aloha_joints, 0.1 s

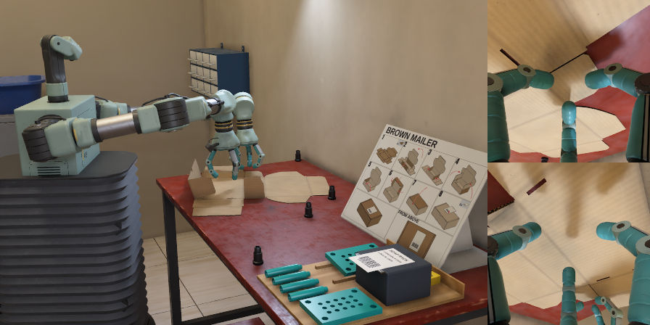R joints 101 1 -99 70 -111 100 100, 551 62 68, 6 2 -100, -46 89 -1, 70, tips 0 -43 145, 37 22 145, -37 22 145. L joints 80 37 -69 70 -138 116 77, 619 270 25, 7 -12 -99, 10 99 -11, 38, tips 0 28 132, 23 -13 133, -23 -13 133. Torso joints 181. Base. Camera 627 -1773 604, -1 96 -26, 100 0 -3
[1.402, 0.637, -1.207, 1.220, -2.401, 2.018, 1.343, 0.27, 0.000, 0.028, 0.132, 0.023, -0.013, 0.133, -0.023, -0.013, 0.133, 1.760, 0.009, -1.725, 1.217, -1.929, 1.744, 1.744, 0.49, 0.000, -0.043, 0.145, 0.037, 0.022, 0.145, -0.037, 0.022, 0.145, 0.181, 0.000, 0.000, 0.000]

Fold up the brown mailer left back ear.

[1.386, 0.655, -1.177, 1.172, -2.396, 1.992, 1.373, 0.23, 0.000, 0.024, 0.131, 0.020, -0.011, 0.131, -0.020, -0.012, 0.131, 1.698, -0.005, -1.753, 1.246, -1.962, 1.700, 1.768, 0.52, 0.000, -0.044, 0.147, 0.038, 0.023, 0.147, -0.039, 0.023, 0.147, 0.181, 0.000, 0.000, 0.000]
